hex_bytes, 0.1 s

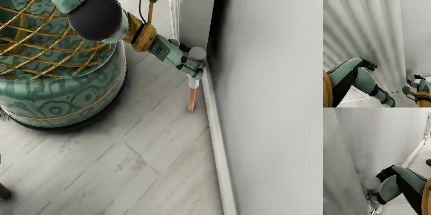R 66 526 437, 71 62 34, 43 0 -90, 34, tips 13 16 104, 18 62 105, 3 62 105. L -37 284 561, 14 93 -35, -91 -3 -42, 81, tips 13 10 103, 18 -89 104, 3 -89 105. Camera 766, -2 86 50, 100 2 0

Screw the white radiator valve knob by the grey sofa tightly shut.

8058058098457FF7CC9287F47E480080381C80180081C801800800800800800800000800800800800800800800800800
